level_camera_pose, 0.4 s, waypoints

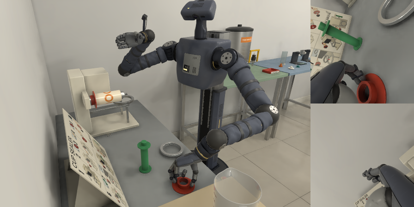R -120 112 1040, 12 0 -99, -99 2 -12, 96, tips 15 -12 123, 21 106 124, 4 106 125, -13 107 122, -28 104 102. L 97 612 635, -12 95 -28, 92 0 -38, 51, tips 15 -14 124, 23 -80 125, 6 -80 125, -10 -40 66, -21 -39 60. Base. Camera 634, -1 40 92, 100 2 0
R470528510512500401401502488096t500500500i500500500m500500500r500500500l500500500 L524653409488595472592500462051t500500500i500500500m500500500r500500500l500500500 B500500500

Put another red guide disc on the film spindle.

L524653409488595472592500462044t500499500i500506500m500506500l500500499
